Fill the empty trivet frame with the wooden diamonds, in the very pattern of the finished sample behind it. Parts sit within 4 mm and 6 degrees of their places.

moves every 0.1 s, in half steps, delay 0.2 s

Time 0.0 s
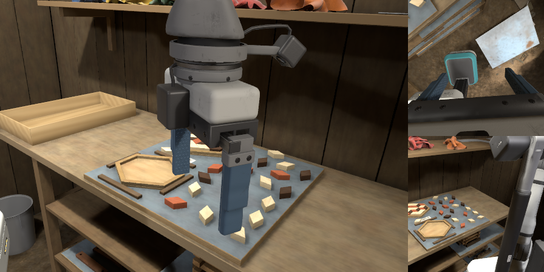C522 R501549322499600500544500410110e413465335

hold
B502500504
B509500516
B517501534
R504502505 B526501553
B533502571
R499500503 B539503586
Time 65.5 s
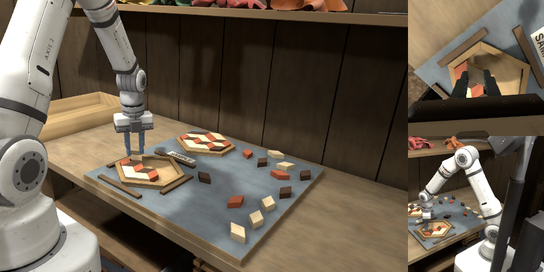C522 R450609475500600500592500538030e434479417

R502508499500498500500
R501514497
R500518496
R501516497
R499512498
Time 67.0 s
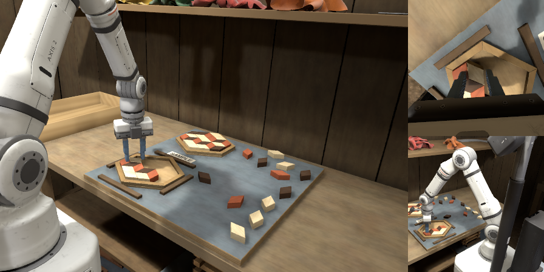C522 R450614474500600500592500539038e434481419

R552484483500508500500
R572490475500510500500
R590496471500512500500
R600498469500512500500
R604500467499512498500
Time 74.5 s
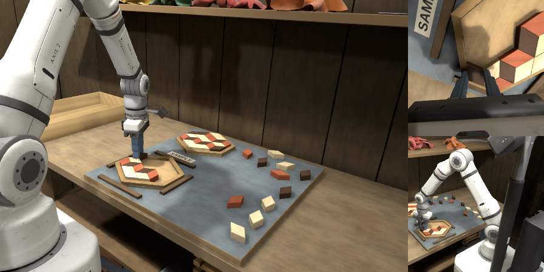C522 R451614481500600500487500401030e435484424

R500498500500500500508
R500488500
R501478497
R510474489500502500500
R521478475500504500500
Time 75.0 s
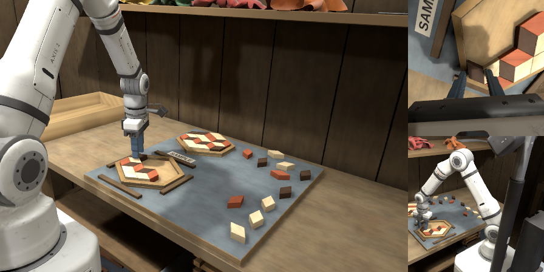C522 R451613481500600500487500401038e435484423

R539486455500506500500
R554492435500510500500
R567496420500512500500
R574498413500514500500
R576500407500514500500
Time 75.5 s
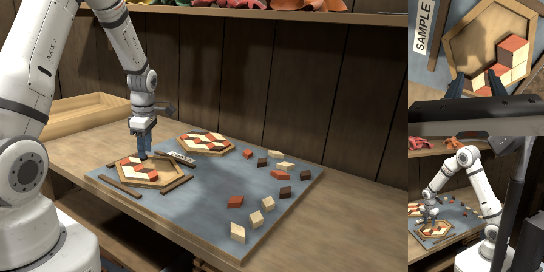C522 R458609473500600500483500401045e437479416

R578500406500514500500
R578500406499512498500
R579500408499512498500
R577500409497514499500
R579500408497514499500
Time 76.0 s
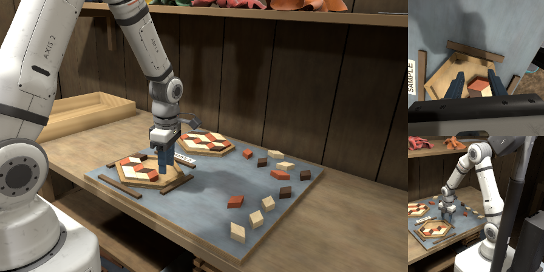C522 R477609450500600501471501404045e446475404

R578500406499514498500
R578498406499514498500
R578498406500514500500
R579500408498514501500
R581500407497514499500
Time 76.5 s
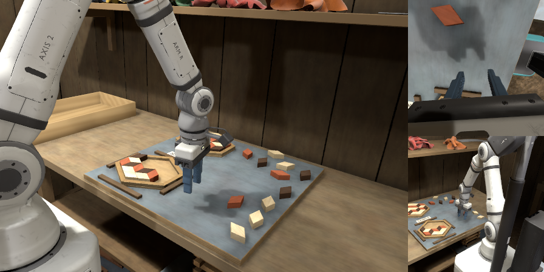C522 R496609426500600501460501408045e454474393

R579500408499512498500
R573504415499512498500
R564510424499512498500
R551514443497508499500
R534518460497506499500
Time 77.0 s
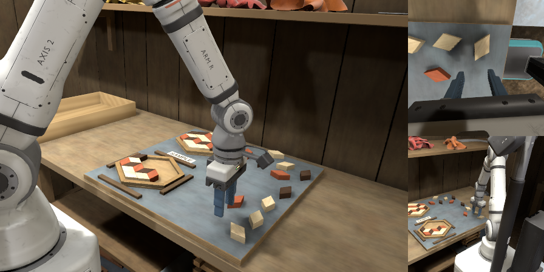C522 R516609404500600501449501414045e464476383

R519514480
R506506493
R500500500500500500500
hold
hold
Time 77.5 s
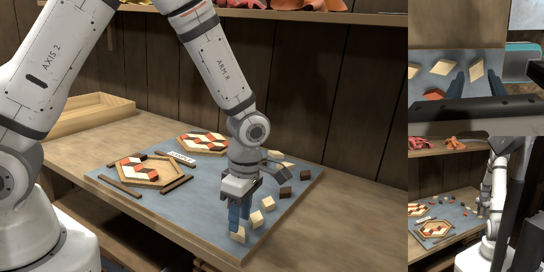C522 R524612395500600500445500416045e470478379

R500512500
R499524498500500500496
R499526498
R500518500
hold
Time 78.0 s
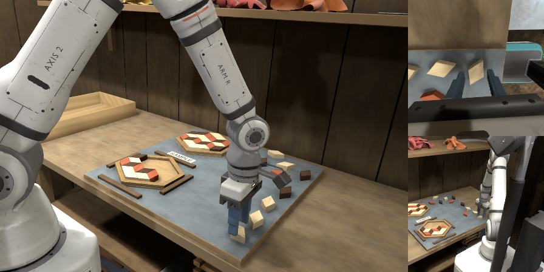C522 R523615394500600500445500416041e472480380

hold
hold
R500500500500500500460
hold
hold
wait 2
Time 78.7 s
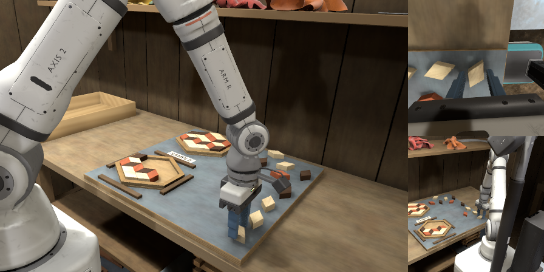C522 R523617395500600500445500416037e474481380

hold
R500490500
R500472500
R494458505
R486456513500498500500
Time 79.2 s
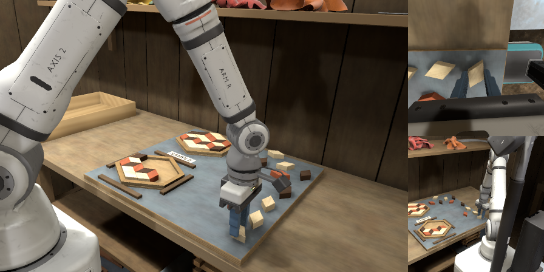C522 R523616395500600500445500416030e473480380

R472464531500494500500
R457478551500490500500
R442490569500488500500
R432496578501486502500
R428498582501484502500
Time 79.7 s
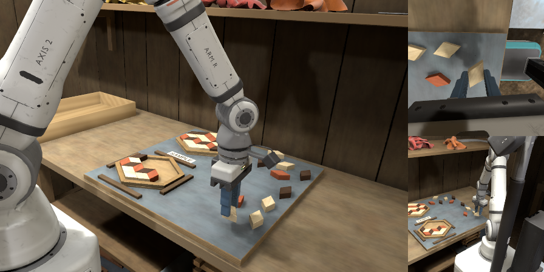C522 R517607402501600500449500414030e464475381

R429500584501484502500
R428500587502484499500
R427500585502484499500
R426500583501484502500
R429500584501486502500
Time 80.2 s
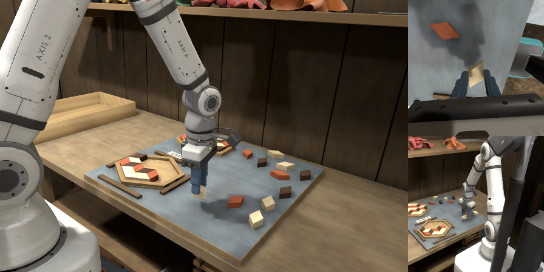C522 R499607423501600500461500408030e455473390

R430500586501486502500
R427498585503484501500
R427500585501484502500
R427500585500484500500
R431502583500486500500
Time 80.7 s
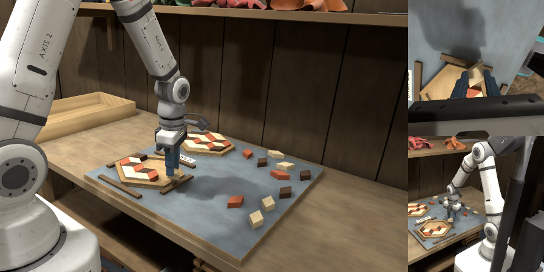C522 R480607444500600500474500403030e447473399

R435502574503486501500
R446506560501488502500
R461510545501492502500
R478510528
R491506513502498499500
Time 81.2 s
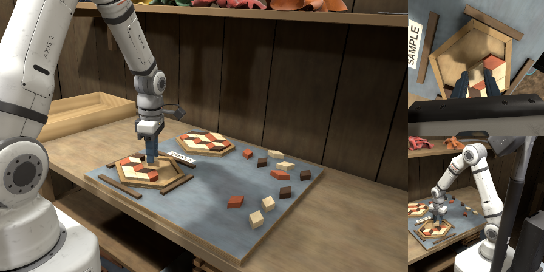C522 R464608463500600500486500401030e440476409

R499500503
hold
hold
hold
R500506500
R500512500
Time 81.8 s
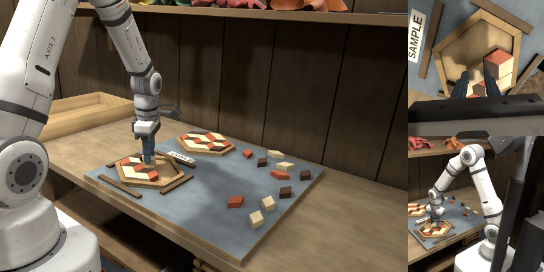C522 R462609465501600500487501401030e439477412

R499518498499500503500
R497518495
R498518496500500500500
R499516498500500500510
R499510498500500500507
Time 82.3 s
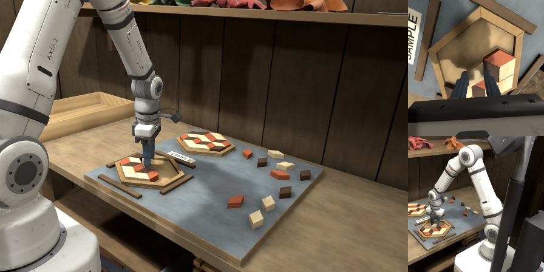C522 R462612465499600500487500401030e440479414

hold
hold
R500498500500500500507
R500490500
R502480499
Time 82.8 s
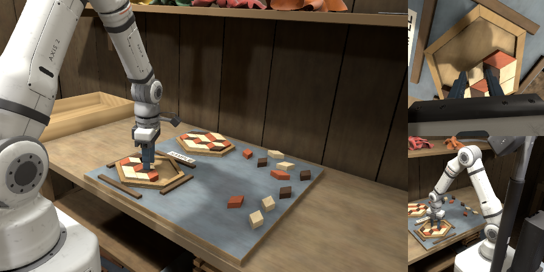C522 R462614464500600500487500401037e441479415

R512474497500498500500
R528476494500496500500
R551484487500494500500
R573492482500492500500
R593496477500490500500
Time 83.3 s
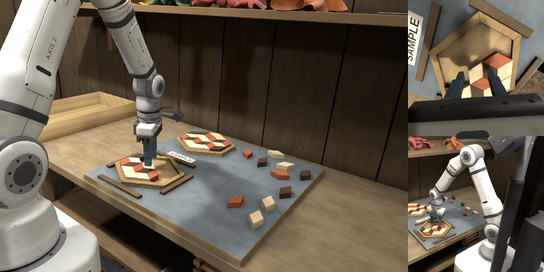C522 R464610464500600500488500401044e441478412

R603500474499488498500
R605500473499486498500
R605500473499486498500
R605500473500488500500
R606500473500488500500
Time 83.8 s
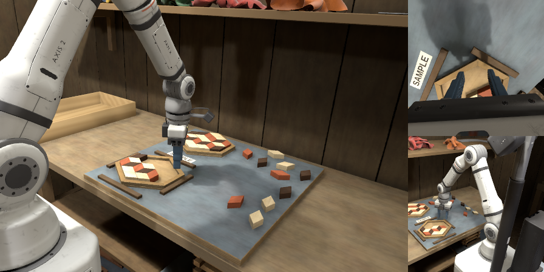C522 R487609458500600500498500400044e451480409

R606500473499488498500
R605500473499488498500
R605500473499488498500
R605500473500488500500
R605500473500488500500
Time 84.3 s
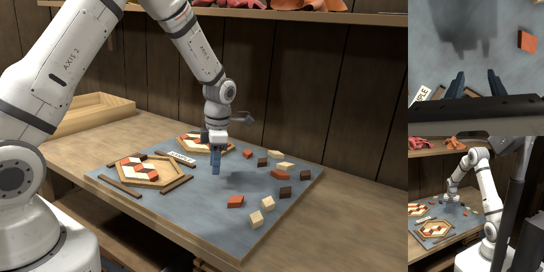C522 R512609452499600500508500400044e465485407

R605500473501488497500
R605500473501488497500
R605500473499488498500
R596504475500488500500
R585508478500490500500
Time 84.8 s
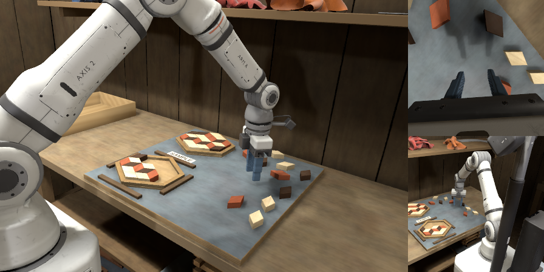C522 R541609445500600501520501402044e479494404

R565514483499492498500
R545518488499494498500
R523514494
hold
hold
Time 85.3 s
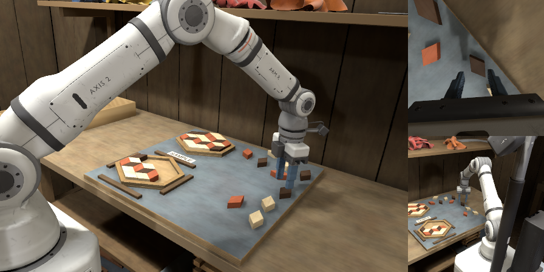C522 R561612440499600500528500404044e491504403

hold
hold
hold
R500512500
R501526502500500500496
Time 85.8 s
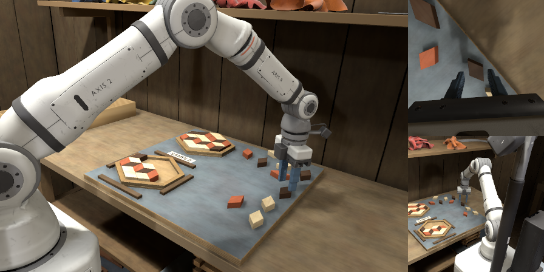C522 R562612439500600500528500404044e491505403

R501528502
R500518500
hold
hold
hold
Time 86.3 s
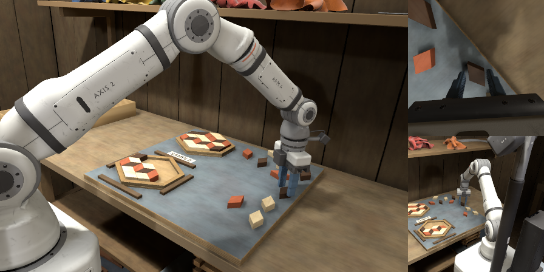C522 R562617440500600500528500404040e493507403

R500500500500500500460
hold
hold
hold
R500490500
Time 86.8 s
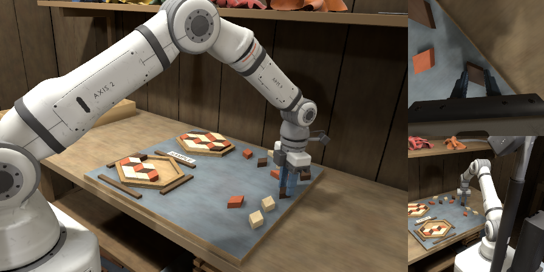C522 R562617440500600500528500404030e493508403

R500472500
R492458502
R478454501500504500500
R455464503500506500500
R430474506500510500500
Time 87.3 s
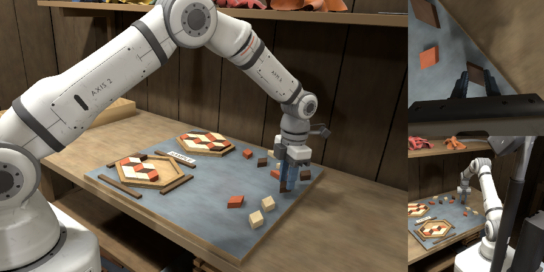C522 R561611440500600500528500404030e491505403

R407488508500512500500
R390494509500514500500
R383498510501516502500
R382500511501516502500
R382500511501516502500
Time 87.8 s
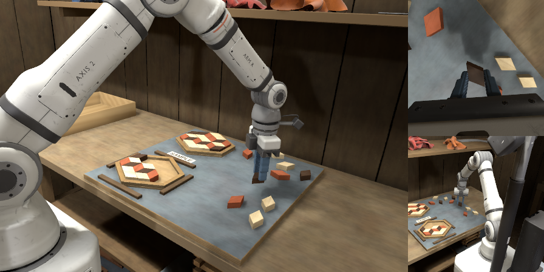C522 R539607442501600500518500402030e479492402

R382500511500516500500
R382498511500516500500
R382500511499516503500
R382500511499516503500
R382500511501516502500
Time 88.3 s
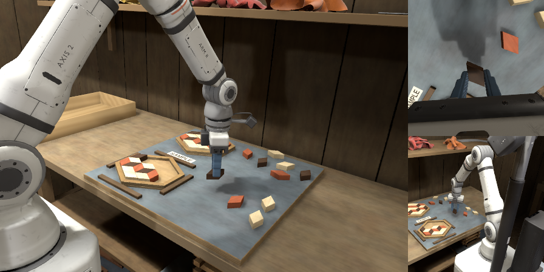C522 R509607444501600500504500400030e463481402

R385500509501516502500
R396502509501514502500
R416506508501510502500
R437510507500508500500
R461510502
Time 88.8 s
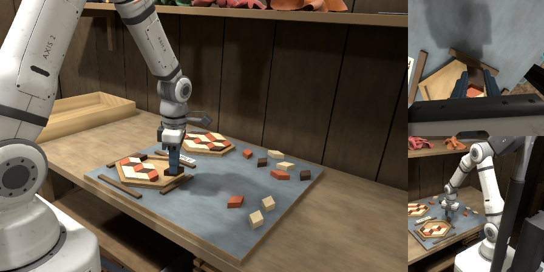C522 R481607447500600500490500400030e448475402

R483506501
R496500502501500502500
hold
R502500499
hold
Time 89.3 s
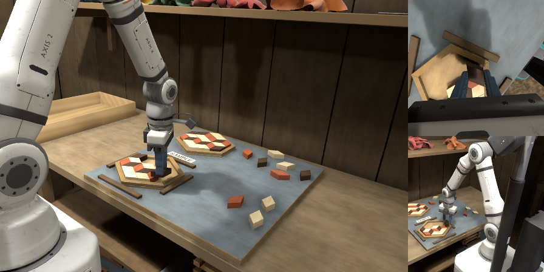C522 R474609447500600500488500401030e444474403

R500502500
R498508501500502500500
R496514502
R496518502
R496516502
